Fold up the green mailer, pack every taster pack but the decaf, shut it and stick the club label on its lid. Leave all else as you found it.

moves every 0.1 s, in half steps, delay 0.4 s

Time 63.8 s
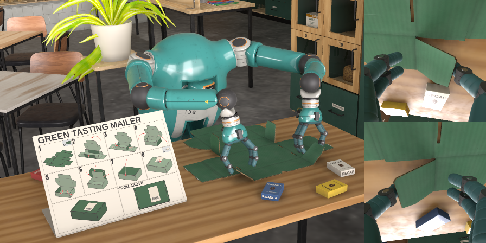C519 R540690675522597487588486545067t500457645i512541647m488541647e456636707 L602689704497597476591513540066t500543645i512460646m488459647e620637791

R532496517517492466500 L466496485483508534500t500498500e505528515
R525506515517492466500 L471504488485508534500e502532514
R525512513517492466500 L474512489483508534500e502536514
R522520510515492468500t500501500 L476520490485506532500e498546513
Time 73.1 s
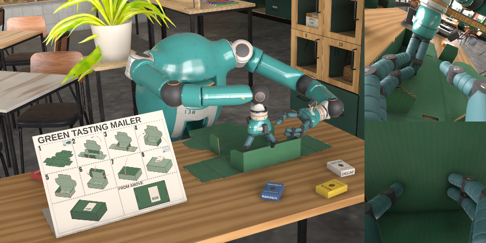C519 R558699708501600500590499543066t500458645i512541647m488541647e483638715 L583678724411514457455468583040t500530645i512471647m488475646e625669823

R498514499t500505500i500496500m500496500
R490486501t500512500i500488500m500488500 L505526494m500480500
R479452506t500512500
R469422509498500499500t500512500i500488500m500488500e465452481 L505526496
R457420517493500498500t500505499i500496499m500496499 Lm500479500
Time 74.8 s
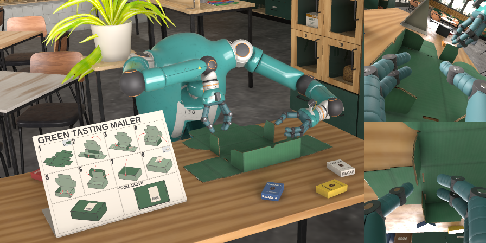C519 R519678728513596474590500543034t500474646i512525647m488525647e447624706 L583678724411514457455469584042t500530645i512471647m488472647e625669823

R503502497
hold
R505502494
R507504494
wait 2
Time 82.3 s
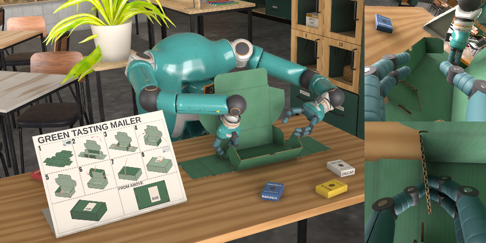C519 R523695717481589541590499543000t500495644i512508645m488509647e460640708 L586672714421524444439455565042t500530645i512471647m488471647e629660823

L486500529
L493500517m500500499
hold
hold
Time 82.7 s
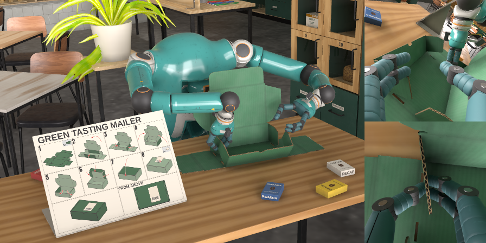C519 R519695725481589541590499543000t500495644i512507645m488509647e456641707 L581672725421524443439455565042t500530645i512471647m488471647e630659834

hold
hold
L500502500
L502486499500508500500
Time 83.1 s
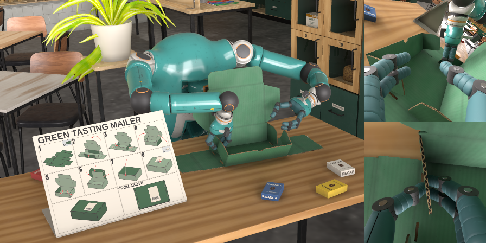C519 R519695726481589541590499543000t500495644i512507646m488509647e456641707 L579672728421524443439455565042t500530645i512471647m488471646e631659836

L504458501500522500500
L502450485500526500500
L499466456500516500500
L496490439
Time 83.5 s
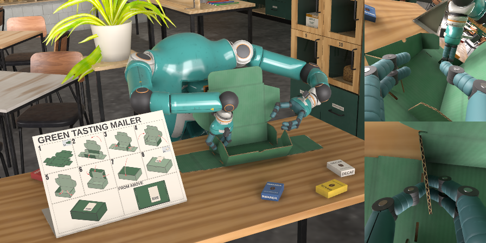C519 R519695726481589542590499543000t500495644i512507645m488509647e456641707 L580671728420524445441455567042t500530645i512471647m488471646e631659835

L494514439e483508438
L496530451500500500500e484510453
L497538468
L497534482
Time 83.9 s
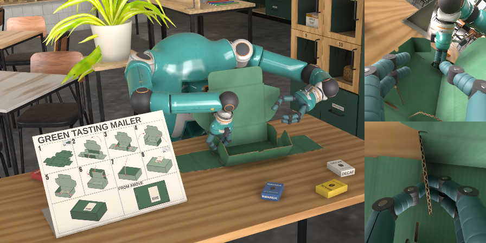C519 R519695726481589542590499543000t500495644i512507646m488509647e456641707 L579664721414524456450455573042t500530645i512471647m488471646e629658821

hold
Rt500521488m500477488 L499504498
hold
hold
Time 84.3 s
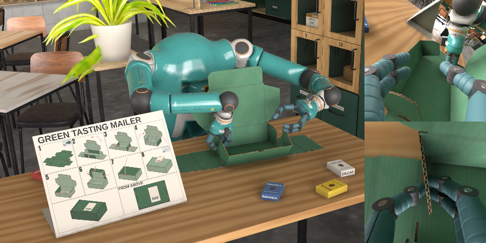C519 R519696726481589542590499543000t500495644i512507645m488509647e456641707 L578671713413524456450454574042t500530645i512471647m488471646e626661814

L497504505
L495508512500502500500
L494514521498506501500
L492514530494510502500
L490510536491512505500
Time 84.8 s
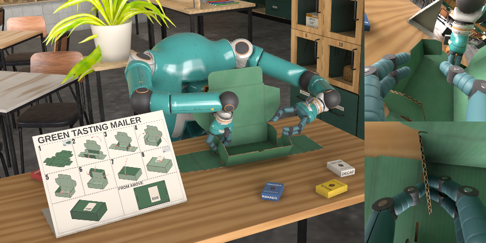C519 R519696726481589542590499543000t500495644i512507645m488509647e456641707 L578671713414524456450455573042t500530645i512471647m488471646e626661814

L491506538489512505500
L493508540490512503500m500500501
L495512539490514503500
L495514533490514503500
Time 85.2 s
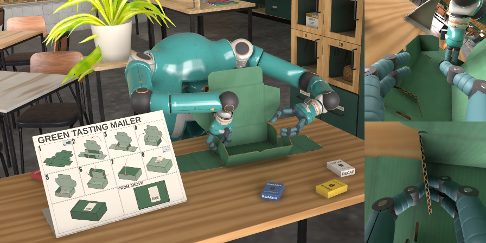C519 R519696726481589542590499543000t500495644i512507645m488509647e456641707 L577674718411522459454456577042t500530645i512471647m488471646e626664818

L495516526490512503500
L498516520492510502500
L499516517494508502500m500499500
L500518513484506496500
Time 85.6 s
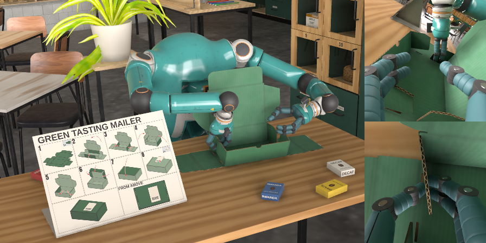C519 R519696726481589542590499543000t500495644i512507645m488509647e456641707 L575675727407517466462462584042t500530645i512471647m488471647e625667822

L498520509472506492500e496512507
L500522506468506491500m500497500e493514506
L499524504466504491500e491518505
Ri500481492m500477487 L501524502470504490500m500496500
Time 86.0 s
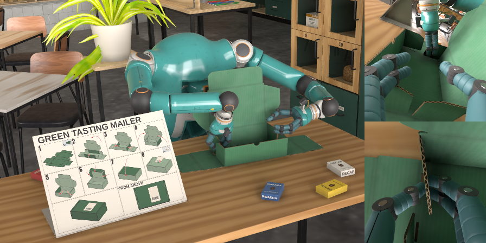C519 R519696726481589542590499543000t500495644i512507645m488509647e456641707 L575677731405514471468468589042t500530645i512471647m488472647e624670823

L501524502474504491500m500495500
L502524501481504493500
L502524499486502496500m500494501
L501522498491500498500m500494501
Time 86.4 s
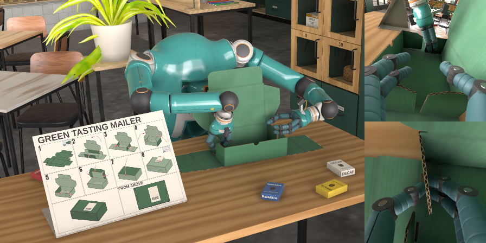C519 R519695726481589541590499543000t500495644i512507646m488509647e456641707 L574680733405513471470494595041t500530645i512471647m488473646e623673824

L503522497498500499500
L503522497t500501501
Lm500496500
Lt500502501
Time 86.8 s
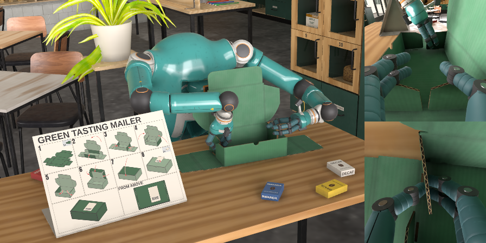C519 R519696726481589541590499543000t500495644i512507646m488509647e456641707 L574682733405514471473511596042t500530645i512471647m488471646e622675825

Lm500497500
hold
Lt500503500m500498500
Lt500496500i500505500m500502500
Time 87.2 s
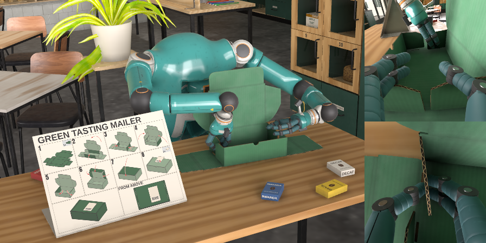C519 R519696726481589542590499543000t500495644i512508646m488509647e456641707 L574682733405514471473513595042t500529646i512471647m488469647e621675824

L500524500t500495500m500505500
L500526500t500495500i500506500
L502526499t500497500i500504500m500505500
L501526498i500501500m500501500
L501528498t500490497i500508498m500506498
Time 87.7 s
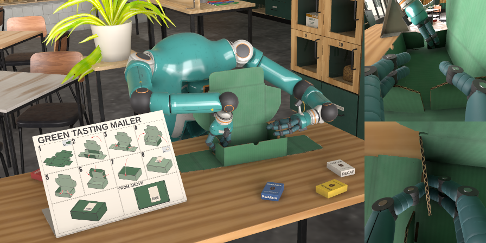C519 R519696726481589542590499543000t500495644i512508646m488509647e456641707 L574683733405514471473513595039t500528646i512473647m488470647e621675824

Lt500483494i500514496m500512497
L502530499i500512496m500511497
L502530499t500495499i500505499m500507499
Lt500504502i500497501m500504500
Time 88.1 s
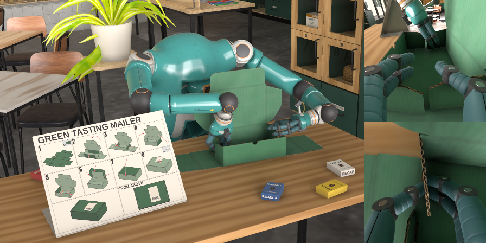C519 R518696726481589542590499543000t500494644i512508646m488509647e456641707 L574683733405514471473513595029t500523645i512477647m488477646e621676824

L501530502t500509503i500494502m500502500
L501532502t500509503m500500501
Lt500510503i500495501
Lm500499501
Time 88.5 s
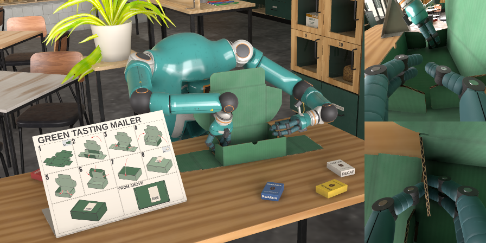C519 R518696726481589542590499543000t500494644i512508646m488509647e456641707 L574683733405514471473515595006t500509641i512488644m488482645e621676824

Lt500510503i500497501m500498500
hold
Lt500510503i500498501
Lm500498501
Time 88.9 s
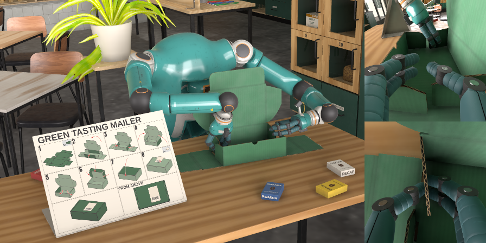C519 R518696726481589542590499543000t500494644i512508646m488509647e456641707 L574683732405514471473515595012t500511642i512482645m488481646e621676824

Rt500516492i500485494m500482491
Rt500506497i500495498m500494497 Lt500510503
R500506500t500499500i500501500m500501500 Li500499500
R500504500t500498500i500502500m500502500
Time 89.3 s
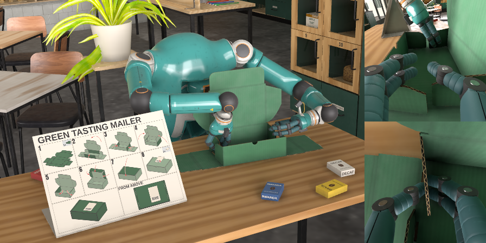C519 R518696726481589542590499543000t500494644i512508646m488509647e456641707 L575683732405514471473514595015t500512642i512480646m488481646e621676824

Rt500497500i500503500m500503500
Rt500496500i500504500m500504500
R501494498498502501500t500486501i500512500m500511500
R503462491488510495500t500479501i500519500m500518500e484464494 L499532504
R502430485476516490500t500479501i500519500m500519500
R491416478471520488500 Lm500497500
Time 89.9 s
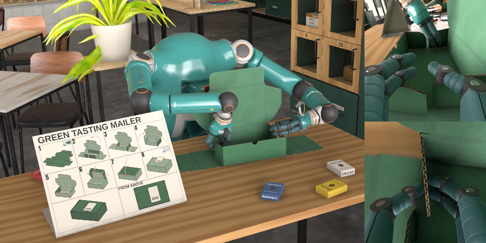C519 R518696726481589541590500543004t500490644i512511646m488512647e456641707 L575683732405514471473514595016t500513643i512479646m488481646e621676824

R476422468473520485500
R446446454478514484500
R418470443485508484500t500499500
R404484437489504484500
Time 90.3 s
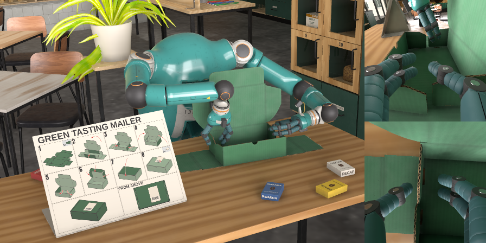C519 R518684723490595529594500534045t500469646i512530646m488531647e450632706 L575683732405514471473514595016t500513643i512479646m488481646e621676824

R404492439491502484500e377482535
R417518454492500488500e396490537
R429546467495500491500e419502535
R451564483e447512524
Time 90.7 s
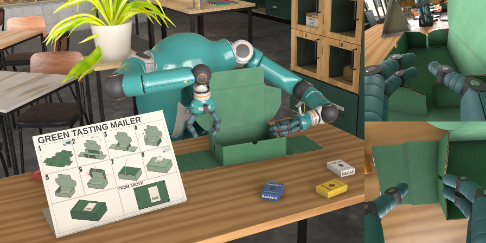C519 R502676712504599516596492527050t500466646i512533646m488533647e427626709 L575683732405514471473514595016t500513643i512479646m488481645e621676824

R470566497e469514516 Le492508502
R487542500498500501500
L499532504
R501506502
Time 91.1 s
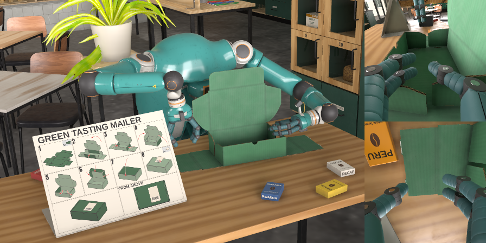C519 R487683705511599513595486527050t500466646i512533646m488533647e409625716 L575683732405514471473514595016t500513643i512479646m488481645e622676824

hold
R502504499
R500526506
R498550513500502500500
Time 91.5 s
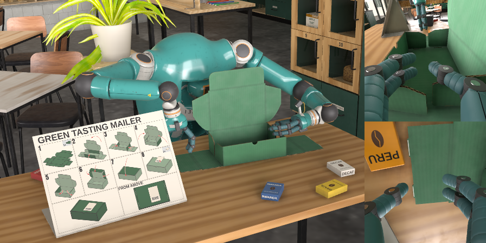C519 R485689705511599512595486527050t500466646i512533646m488533647e407627717 L575683732405514471473514595016t500514643i512479646m488481645e621675824

R499550511
R501536504
R502520501
hold
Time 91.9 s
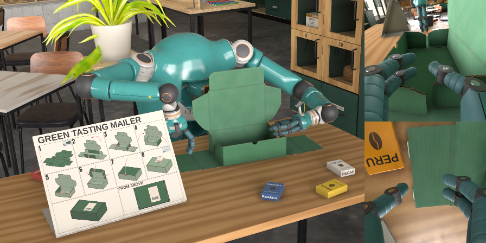C519 R485694707511599512595486527050t500466646i512533646m488533647e406628717 L575683732405514471473514595016t500514643i512479646m488481645e621675824

hold
R516506504
R530508508
R534508509
